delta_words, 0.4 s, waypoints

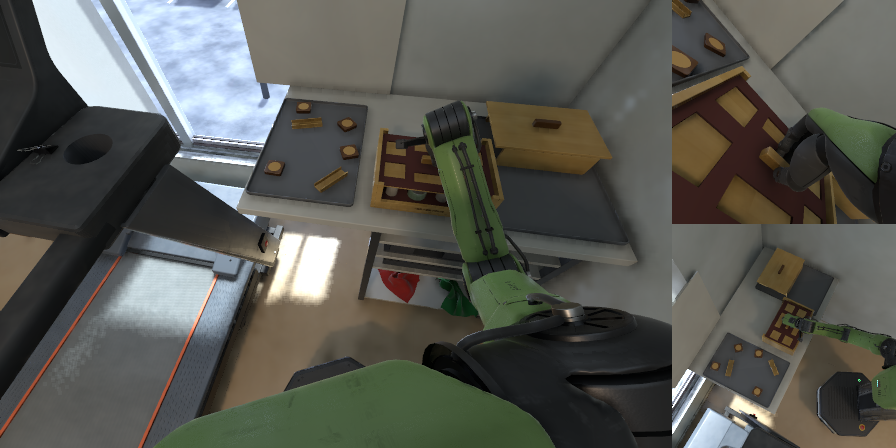R 251 498 519, 28 96 3, 16 -7 98, 9, tips 15 35 124, 24 59 125, 6 60 125, -10 43 56. Base. Camera 600, 0 84 54, 100 0 0

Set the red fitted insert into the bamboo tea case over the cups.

R right 2 down 7 away 1 tipnear 1 close 9t503515494i498491497m499491496r500500500 B500500500
